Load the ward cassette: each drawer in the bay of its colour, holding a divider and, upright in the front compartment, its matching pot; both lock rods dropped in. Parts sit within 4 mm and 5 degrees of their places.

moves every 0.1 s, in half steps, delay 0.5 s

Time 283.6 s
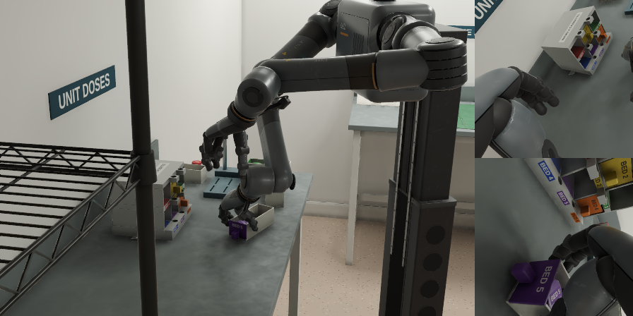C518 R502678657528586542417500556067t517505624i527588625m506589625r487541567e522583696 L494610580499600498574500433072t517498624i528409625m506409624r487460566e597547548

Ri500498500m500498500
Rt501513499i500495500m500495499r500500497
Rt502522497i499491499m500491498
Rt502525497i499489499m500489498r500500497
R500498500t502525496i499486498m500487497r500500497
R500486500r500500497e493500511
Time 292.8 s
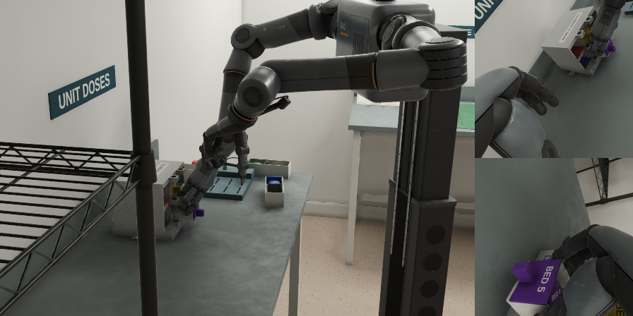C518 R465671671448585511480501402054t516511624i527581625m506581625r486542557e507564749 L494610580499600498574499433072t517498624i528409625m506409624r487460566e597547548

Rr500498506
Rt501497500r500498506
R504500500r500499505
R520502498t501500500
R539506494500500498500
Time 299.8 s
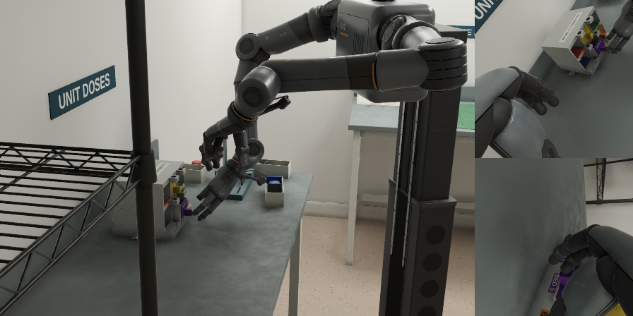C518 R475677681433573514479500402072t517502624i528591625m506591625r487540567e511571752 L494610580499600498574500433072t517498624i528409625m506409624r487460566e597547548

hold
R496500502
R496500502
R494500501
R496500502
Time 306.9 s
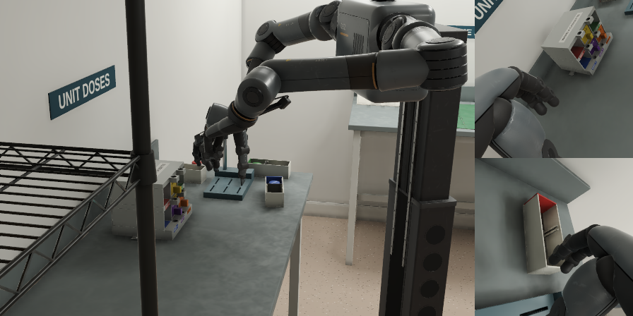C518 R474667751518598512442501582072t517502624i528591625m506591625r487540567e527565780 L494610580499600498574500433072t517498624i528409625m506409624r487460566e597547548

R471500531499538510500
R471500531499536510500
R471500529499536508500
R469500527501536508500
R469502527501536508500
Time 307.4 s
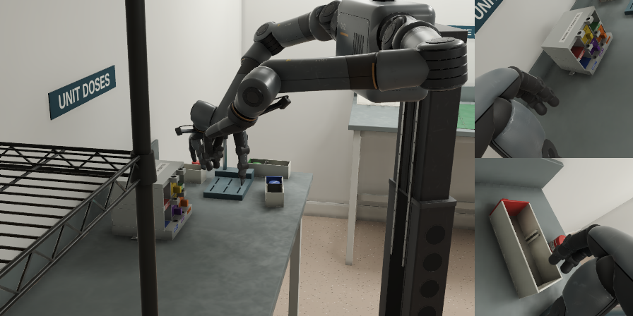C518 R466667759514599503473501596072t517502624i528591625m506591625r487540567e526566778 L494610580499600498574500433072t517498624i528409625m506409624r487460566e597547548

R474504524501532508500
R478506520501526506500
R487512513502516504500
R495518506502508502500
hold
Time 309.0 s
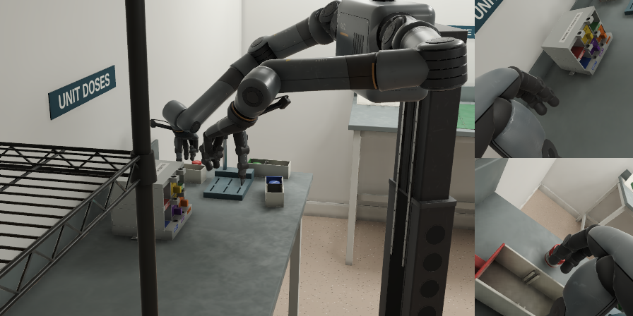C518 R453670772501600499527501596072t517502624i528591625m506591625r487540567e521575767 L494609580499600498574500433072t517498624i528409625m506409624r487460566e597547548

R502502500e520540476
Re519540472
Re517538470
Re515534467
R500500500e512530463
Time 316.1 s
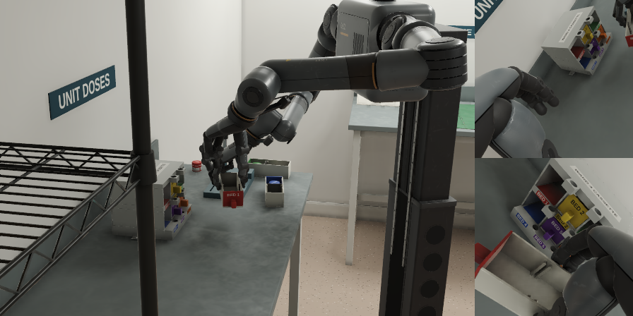C518 R494659680500600501401500484052t517511624i527579624m506580624r486543556e555604768 L494610580499600498574499433072t517498624i528409625m506409624r487460566e597547548

R497500429500462500500e453492463
R497500427498462500500e456490459
R495498427498462500500
R493498429498462500500
R493500429500462500500
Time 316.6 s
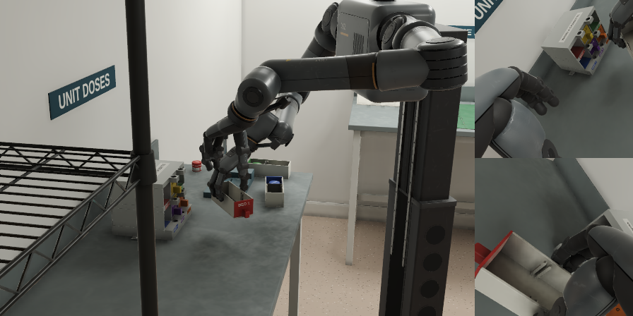C518 R495658661500600501413500451052t517511624i527579624m506580624r486543556e545604760 L494610580499600498574499433072t517498624i528409625m506409624r487460566e597547548

R493502429500462500500
R493504429498462500500
R493512431498462500500
R492524435500462500500
R493534447500466500500
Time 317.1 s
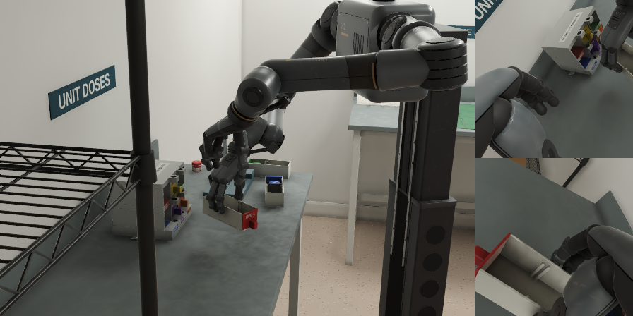C518 R493659642499600501436500423052t517511624i527579624m506580624r486543556e533601749 L494609580499600498574499433072t517498624i528409625m506409624r487460566e597547548

R495542467498470500500
R498544484498478500500
R498542496500488500500
R500532502
hold
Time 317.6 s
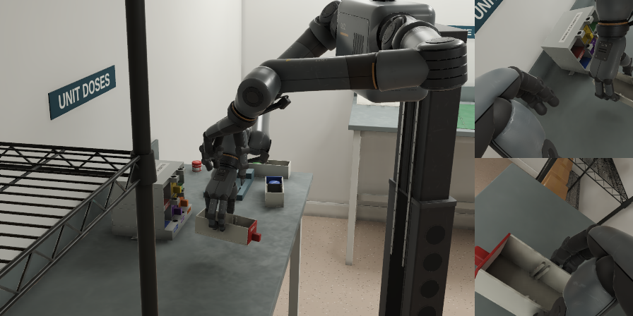C518 R491663623499600501466501406052t517511624i527579624m506580624r486543556e522595732 L494610580499600498574499433072t517498624i528409625m506409624r487460566e597547548

R502502500t504525496
hold
hold
R500508500498500496500
R500518500497500494500
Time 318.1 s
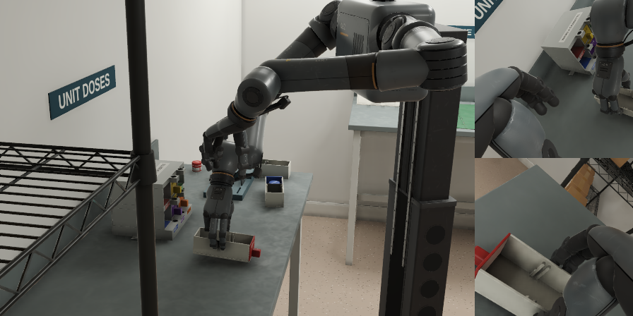C518 R491673620499600501480501402052t517511624i527579624m506580624r486543556e521593723 L494610580499600498574499433072t517498624i528409625m506409624r487460566e597547548

R500522500497500492500
R500520500499498494500e495492487
R498510500498498496500t501525496m500489498
hold
hold
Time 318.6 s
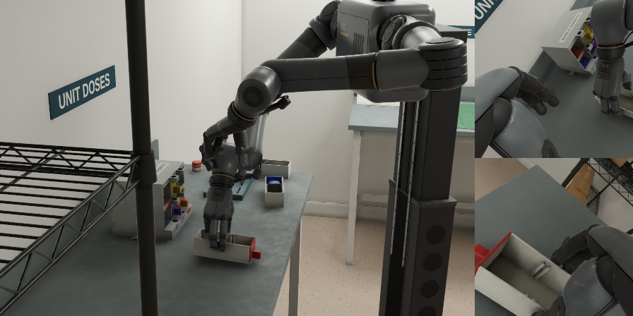C518 R491674620500600500480500402052t519511624i527580624m506579624r486543556e521594723 L494610580499600498574500433072t517498624i528409625m506409624r487460566e597547548

hold
Rt500513499i499493500m500494499
R502500500t501500500i500499500m500499500
R502498500t500499500i500501500m500501500
Rt500499500i500502500m500502500
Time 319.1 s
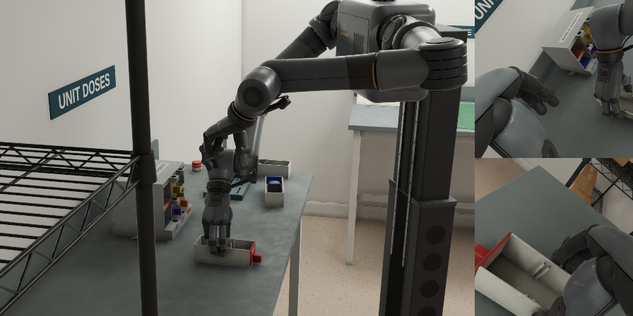C518 R491678620505600498480499402052t518511624i527579624m506579625r486543556e520593721 L494610580499600498574500433072t517498624i528409625m506409624r487460566e597547548

R500496500t500499500i500502500m500502500
R500494500t500498500i500503500m500503500
R500480500t500493500i501508500m500509500r500499504
R500464502t499494500i501508500m500509500r500498506
R500456504t499497500r500498508
R503460508500496500500
R509472527502488500500i500501500r500500504
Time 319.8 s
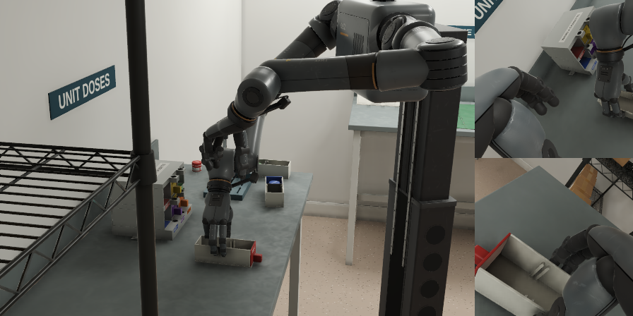C518 R491677620505600498480499402058t518508624i527582625m506582625r486543556e520593721 L494610580499600498574500433072t517498624i528409625m506409624r487460566e597547548

R515486548502480500500
R520494566500472500500
R524498581500466500500r500500501
R527500589500464500500
R531500591500462500500e488458563
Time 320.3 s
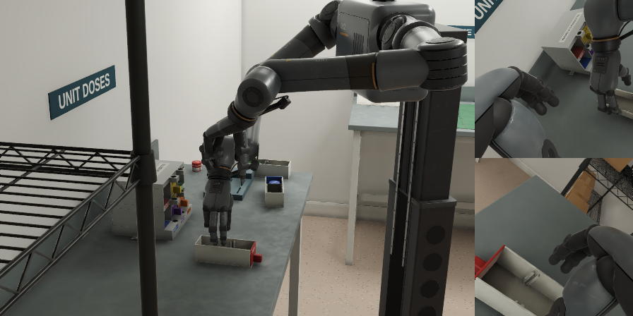C518 R491669621505600498481499402071t517502624i528590625m506591625r487540564e518590725 L494610580499600498574500433072t517498624i528409625m506409624r487460566e597547548

R529500591500462500500
R529500591502462500500
R529500591502462500500
R529500591500462500500
R529500591500462500500
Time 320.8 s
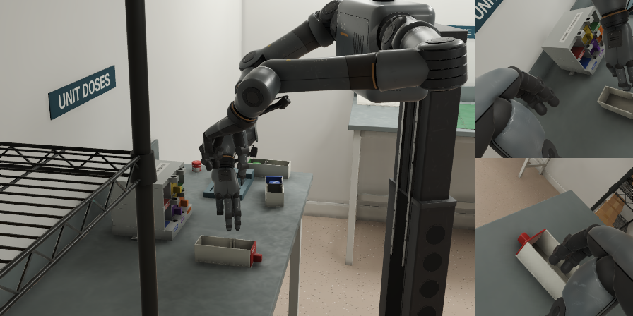C518 R498667641504600500510500401072t517503624i528591625m506591625r487540567e514583741 L494610580499600498574500433072t517498624i528409625m506409624r487460566e597547548

R529500591502462500500
R529500591502462500500
R531502591500462500500e516476544
R529502591500462500500e516476540
R529500593500462500500e518474540
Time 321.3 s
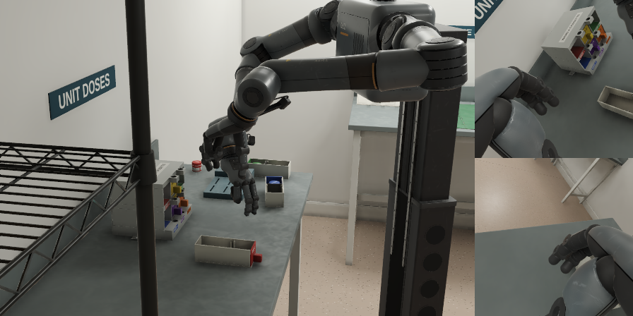C518 R505667663502600501541500409072t517503624i528591625m506591625r487540567e515574757 L494610580499600498574500433072t517498624i528409625m506409624r487460566e597546548

R529500591500462500500
R529500591500462500500
R529502591500464500500
R529502593502464500500
R529500591502462500500
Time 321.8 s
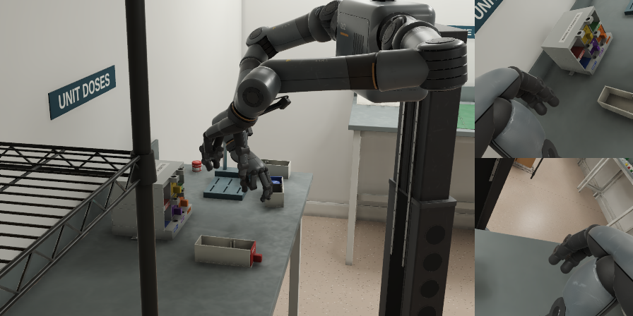C518 R514667690500600501572500430072t517503624i528591625m506591625r487540567e519568770 L494610580499600498574500433072t517498624i528409625m506409624r487460566e597547548

R529500591500462500500
R527500591500464500500e522468526
R528500587500464500500
R525502577500468500500
R522508564500474500500
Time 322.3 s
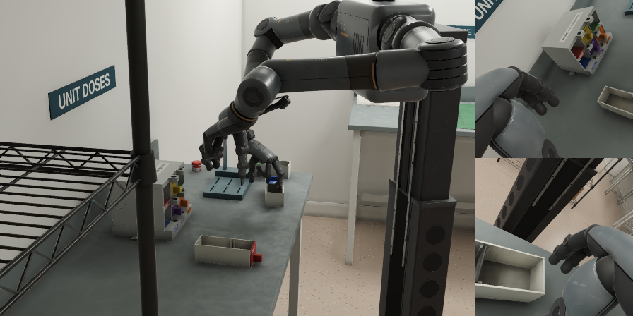C518 R521667712499600500590501455072t517503624i528591625m506591625r487540567e526562780 L494609580499600498574500433072t517498624i528409625m506409624r487460566e597547548

R512516541500482500500
R506522521502490500500
R501516506
hold
R500500498500500500500
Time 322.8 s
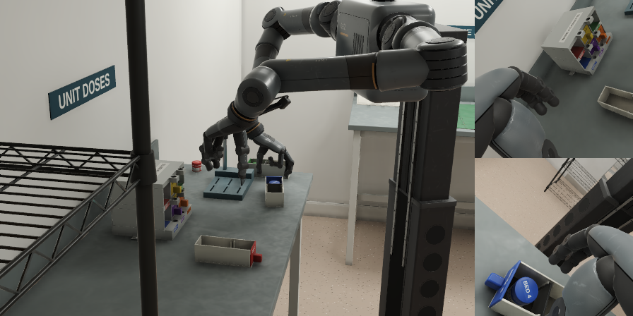C518 R529667737499600499599501490072t517503624i528591625m506591625r487540567e533554788 L494610580499600498574500433072t517498624i528409625m506409624r487460566e597547548

hold
R500500500
Re513510507
Re527526513
Re535532515
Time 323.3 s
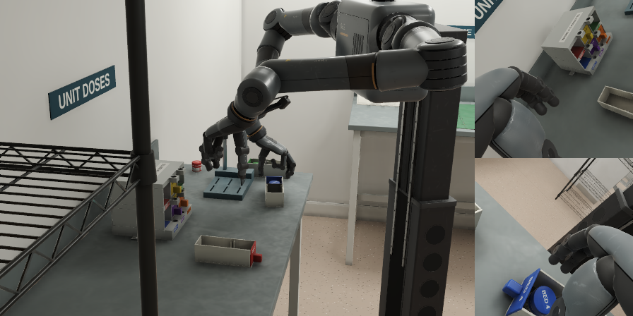C518 R530670741499600499600501496072t517503624i528591625m506591625r487540567e534555788 L494610580499600498574499433072t517498624i528409625m506409624r487460566e597547548

Re537536514
Re539534514
Re539538510
Re539538508
Re542540506
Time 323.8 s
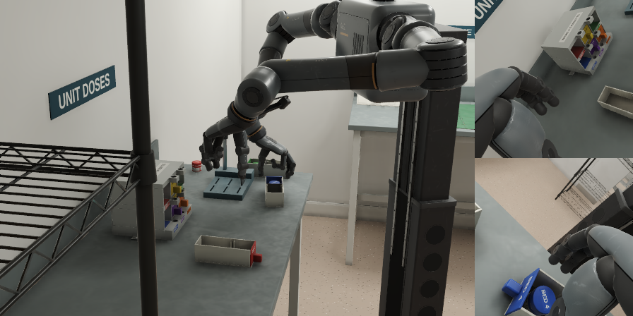C518 R530670741499600499600501497072t517503624i528591625m506591625r487540567e537558789 L494610580499600498574500433072t517498624i528409625m506409624r487460566e597547548

Re544540504
Re546544501
Re551550495
Re553552491
R502500502e537538492
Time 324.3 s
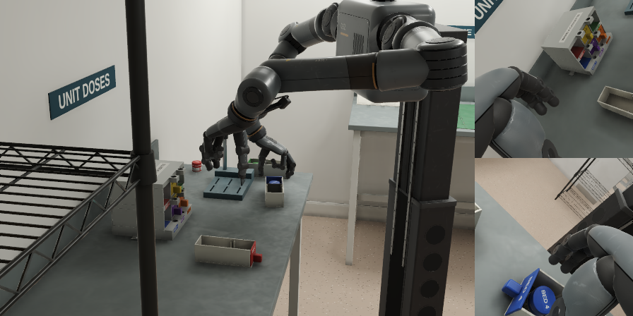C518 R530670741499600499600501497072t517503624i528591625m506591625r487540567e547567793 L494610580499600498574500433072t517498624i528409625m506409624r487460566e597547548

Re517516496
R500500500
hold
hold
R498508496500500498500
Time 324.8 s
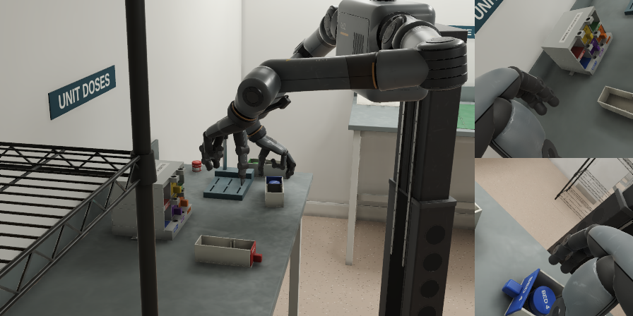C518 R530670741499600499600501496072t517503624i528591625m506591625r487540567e560580792 L494609580499600498574500433072t517498624i528409625m506409624r487460566e597546548

R499516494
R498522496
R500526498
R500526500
R500522500
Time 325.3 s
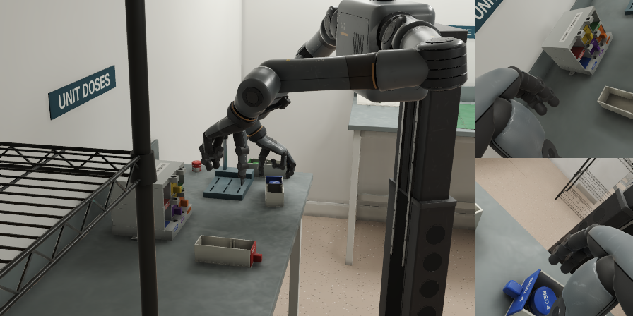C518 R530671741499600499600501497072t517503624i528591625m506591625r487540567e562582791 L494610580499600498574499433072t517498624i528409625m506409624r487460566e597546548

R500514500
hold
hold
hold
Rt499505500i500495500m500495500
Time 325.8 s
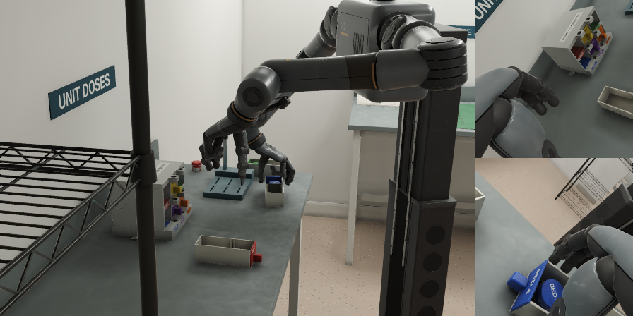C518 R530677740500600499600500497072t517503624i528591625m506591625r487540567e561585789 L494610580499600498574500433072t517498624i528409625m506409624r487460566e597546548

hold
Ri500495500m500495500
Rt500504500i500495500m500495500
Rt500504500i500495500m500495500
Rt500504500i500495500m500495500
Rt500504500i500495500m500495500
Rt500503500i500498500m500498500
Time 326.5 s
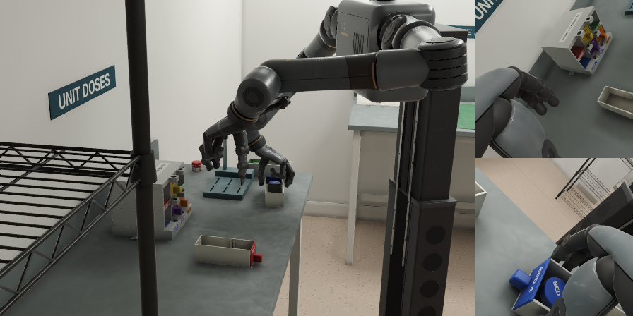C518 R530678740500600499600500497065t517506624i527587625m506587625r487540567e561586788 L494610580499600498574500433072t517498624i528409625m506409624r487460566e597546548

Rt501513499i500495500m500495499r500500498
Rt502522497i499491499m500491498r500500497
Rt502525496i499489498m500489497
R500496500t502525496i499486498m500487497r500500497
R500488500r500500497
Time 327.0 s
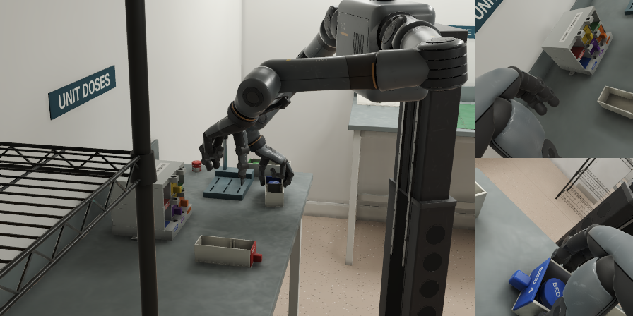C518 R530678740500600499600500497055t516509624i527581625m506581625r487540567e561586788 L494610580499600498574500433072t517498624i528409625m506409624r487460566e597546548

R500474500500504500500m500487497
R497464490500510500500r500500497
R492456477500520500500
R484460460498528500500
R475472443498534500500r500501497
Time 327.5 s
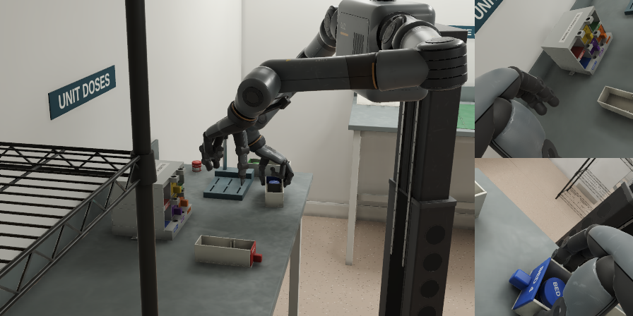C518 R530678740500600499600500497052t517512623i527580624m506581625r487541564e561586788 L494610580499600498574499433072t517498624i528409625m506409624r487460566e597546548

R470484433498536500500
R469494429498536500500
R469498427498536500500
R471500429498534500500t501525496r500501499
R469498429498536502500
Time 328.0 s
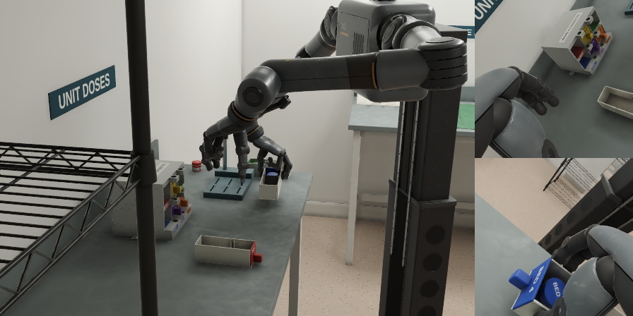C518 R528669736500600499599500483052t517511624i527580624m506580625r487541560e561584790 L494609580499600498574499433072t517498624i528409625m506409624r487460566e597546548

R471498431500536502500
R471498431500536502500
R471500429498536502500
R469500429498536504500
R469500429498536502500
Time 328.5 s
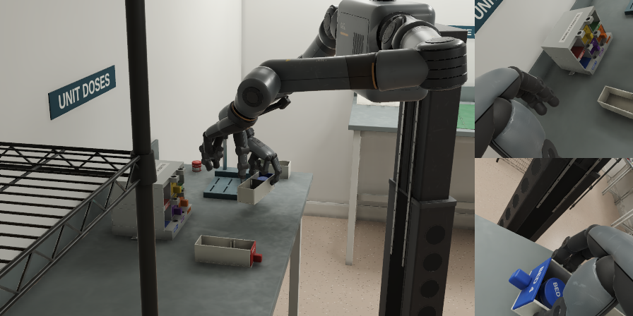C518 R519667717500600498588499452052t517511624i527580624m506580625r487542557e557592783 L494610580499600498574499433072t517498624i528409625m506409624r487460566e597546548

R471498429498536502500
R471498429498536502500e500530458
R471498429498536504500
R471498429500536504500
R471500429500534502500
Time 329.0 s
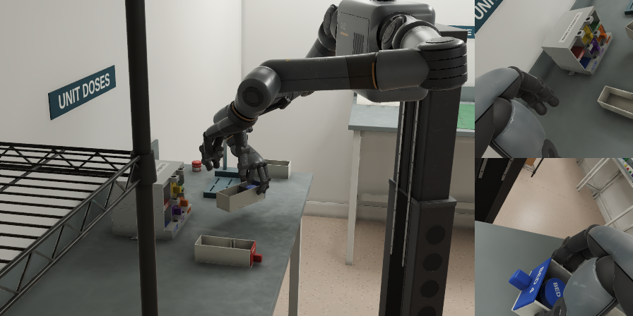C518 R511667698498600498566500425052t516511624i527580624m506580625r486542556e555600774 L494610580499600498574499433072t517498624i528409625m506409624r487460566e597546548

R471500429500534502500
R471500429500536504500
R471498431498536504500t503525496
R474500437498532502500
R477502444500528502500
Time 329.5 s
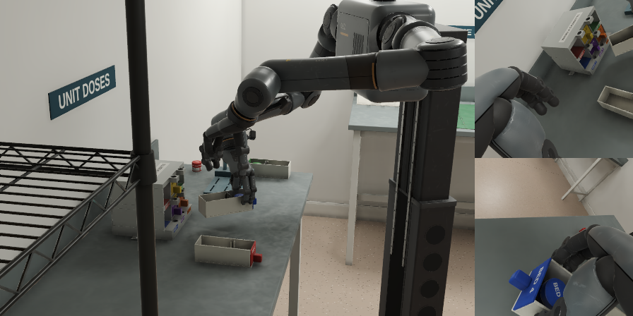C518 R503667678496600499538500407052t516511624i527580624m506580625r486542556e554607762 L494610580499600498574499433072t517498624i528409625m506409624r487460566e597547548

R484510460500522504500
R492518479500512502500
R499520494500506502500
hold
hold
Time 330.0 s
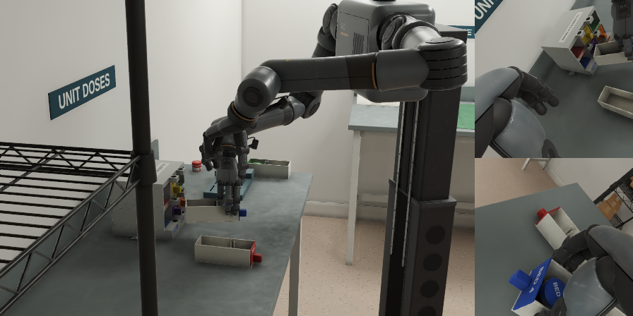C518 R495667660495600500507500400052t516511624i527580624m506580625r486542556e552612748 L494610580499600498574499433072t517498624i528409625m506409624r487460566e597547548

hold
hold
R496502500500500502500
R494506501501500506500
R492508501501500508500
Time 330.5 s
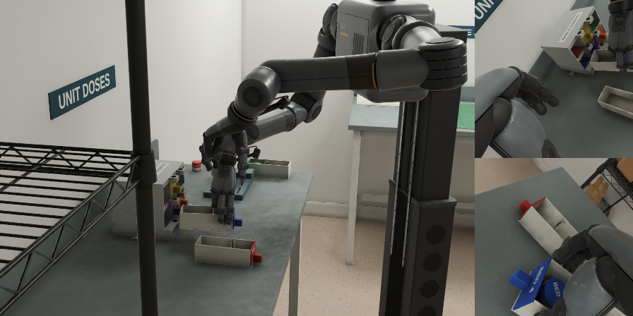C518 R492670654494600500495500400052t516511624i527580624m506580625r486542556e553614743 L494610580499600498574499433072t517498624i528409625m506409624r487460566e597547548

R494508501499500508500
R494508501499500508500
R494508501501500506500
R492506501500502504500
R490506501
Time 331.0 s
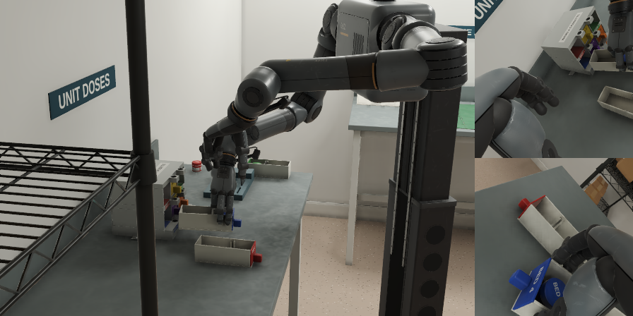C518 R491671654492600501495500400052t516511624i527580624m506580625r486542556e553614743 L494610580499600498574500433072t517498624i528409625m506409624r487460566e597547548

R488500503500500498500
R486492501501500494500
R486488501501500492500
R486488499499500492500
R484488498499500492500
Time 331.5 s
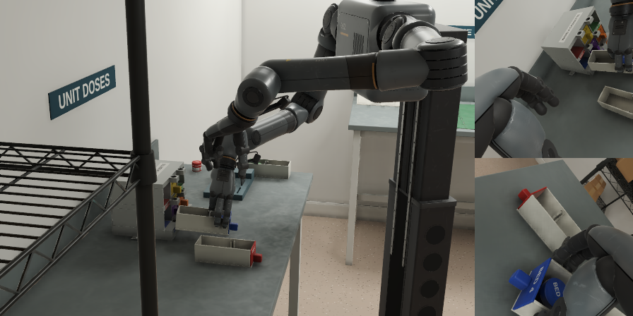C518 R489673654486599501495500400052t516511624i527580624m506580625r486542556e554614743 L494610580499600498574500433072t517498624i528409625m506409624r487460566e597547548

R486488501501500492500
R484490502
R486496503500500498500
R490498503
hold
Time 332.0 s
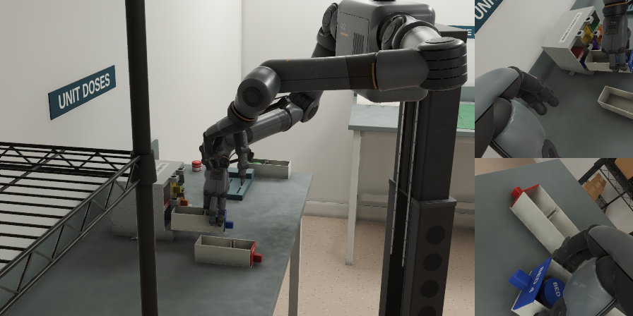C518 R486672654490600501495500400052t516511624i527580624m506580625r486542556e550613741 L494610580499600498574500433072t517498624i528409625m506409624r487460566e597547548

hold
hold
R503500506498500500500
R503500510
R495500506500504500500
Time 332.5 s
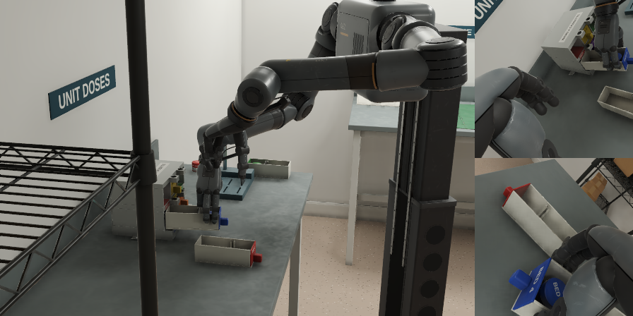C518 R482670655495600501495501400052t516511624i527580624m506580625r486542556e546611740 L494610580499600498574499433072t517498624i528409625m506409624r487460566e597547548

R486498495500508500500
R481498490500512498500
R479498488500514498500
R477498486500514500500t504525496
R475498488500514502500
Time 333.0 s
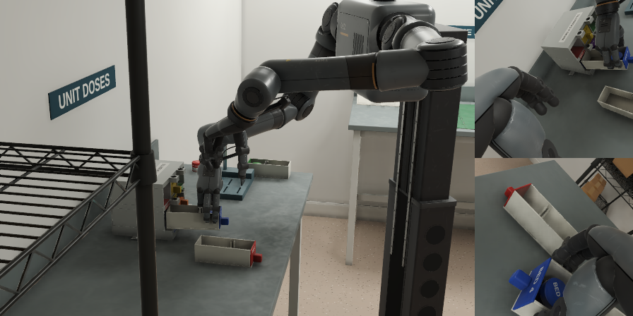C518 R482670656496600500494500400052t516511624i527580624m506580625r486542556e546611741 L494610580499600498574500433072t517498624i528409625m506409624r487460566e597547548

R473498491500510502500
R474498497500506504500
R480498502501502512500
R486500503504500519500
R487500505506500521500
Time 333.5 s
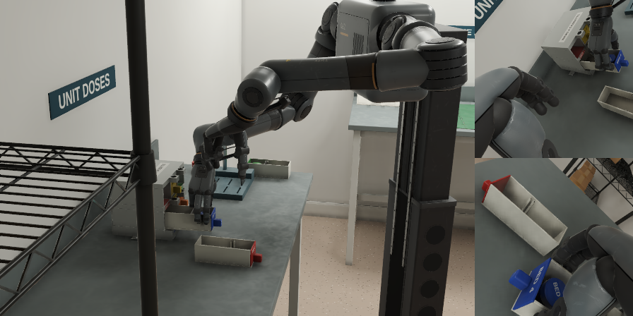C518 R477670653497600501483500401052t517511624i527580624m506580625r486542556e545611737 L494610580499600498574500433072t517498624i528409625m506409624r487460566e597547548

R488498503504500522500
R488500503504500522500
R487502505504500522500
R486500503506500523500
R486498503506500521500
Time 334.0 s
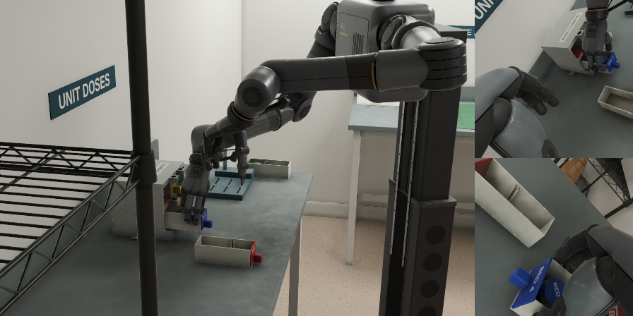C518 R471670653488599503480500402052t517511624i527580624m506580625r486542556e544611735 L494610580499600498574499433072t517498624i528409625m506409624r487460566e597547548

R490500503503500514500
R494500503
R496500502
R496498502500502496500
R498498502499502494500t501525496
